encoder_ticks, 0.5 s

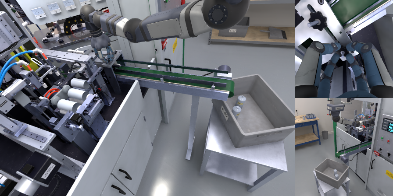R joints 13 65 42 -2 -108 -114, 567 -134 1004, -2 0 -100, -22 98 0, 24, tips 0 -21 146, 18 1 146, -1 19 146, -23 -3 146. Torso joints 396. Base. Camera -2 475 1504, 35 -57 -74, -92 -36 -15
2199,2784,2527,2031,824,748,24,0,-21,146,18,1,146,-1,19,146,-23,-3,146,396,0,0,2048

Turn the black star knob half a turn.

2196,2791,2518,2043,835,709,26,0,-22,146,20,1,146,-1,20,146,-24,-3,146,396,0,0,2048
